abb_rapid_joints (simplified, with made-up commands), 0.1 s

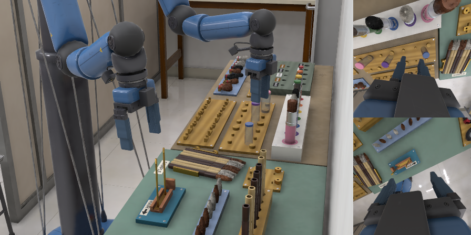R joints 23 19 99 3 -111 -22, 521 -391 199, 12 0 -99, 0 -100 0, 94. L joints -11 25 79 0 -104 5, 575 118 140, 0 0 -100, -11 -99 0, 35. Torso joints 832. Base. Camera 1201 -1242 704, -52 76 -39, 83 56 -2
T_ROB_R: MoveAbsJ [22.8,18.6,99.3,2.6,-111.5,-21.8], v10, fine, tool0;
T_ROB_R: g_MoveTo 94.0;
T_ROB_L: MoveAbsJ [-11.2,25.0,78.5,-0.2,-103.6,4.8], v10, fine, tool0;
T_ROB_L: g_MoveTo 34.5;
Set_torso [832.0];
Set_base [0.0,0.0,0.0];

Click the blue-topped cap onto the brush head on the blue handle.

T_ROB_R: MoveAbsJ [22.8,18.5,99.3,2.7,-111.5,-21.7], v10, fine, tool0;
T_ROB_L: MoveAbsJ [-15.4,25.4,75.0,0.3,-100.4,11.1], v300, fine, tool0;
Set_base [-0.2,0.0,0.0];
